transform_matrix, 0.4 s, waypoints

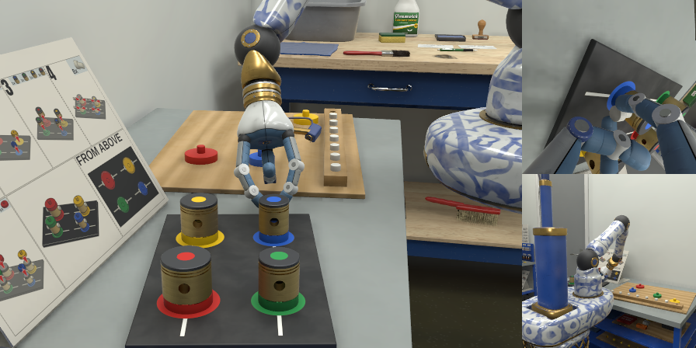R 461 270 47, -20 58 -79, -11 79 60, 26, tips 0 29 102, 15 8 147, -15 9 147. Base. Camera 314 1125 399, 18 -92 -34, -98 -19 0
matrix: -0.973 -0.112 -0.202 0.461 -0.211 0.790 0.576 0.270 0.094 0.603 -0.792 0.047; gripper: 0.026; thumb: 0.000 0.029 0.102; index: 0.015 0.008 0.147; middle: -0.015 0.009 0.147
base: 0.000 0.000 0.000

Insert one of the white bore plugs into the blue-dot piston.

matrix: -0.973 -0.116 -0.201 0.461 -0.213 0.790 0.575 0.271 0.092 0.602 -0.793 0.045; gripper: 0.011; index: 0.008 0.007 0.145; middle: -0.008 0.008 0.145
